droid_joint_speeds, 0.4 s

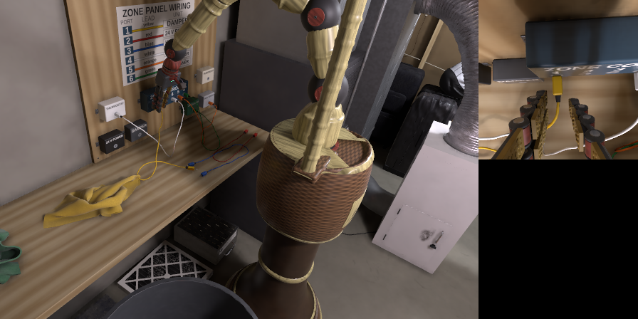R joints -8 21 40 81 -9 21 18, 706 78 1076, 32 -1 -95, -4 -100 0, 28. Torso joints 424. Base. Camera -228 1006 1738, 39 -72 -58, -83 -55 12

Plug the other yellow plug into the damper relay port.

[-0.12, -0.23, 0.18, 0.07, -0.50, 0.12, 1.20, 0.79, 0.000, 0.000, 0.000, 0.000]
